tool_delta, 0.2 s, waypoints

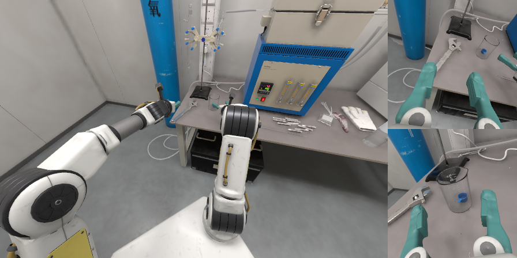R 164 452 688, -21 17 96, 98 0 21, 72. L -103 352 542, 21 37 90, 97 0 -23, 42. Camera 558, 0 70 72, 100 0 0

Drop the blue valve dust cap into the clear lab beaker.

R508501484500500500500 L500500500
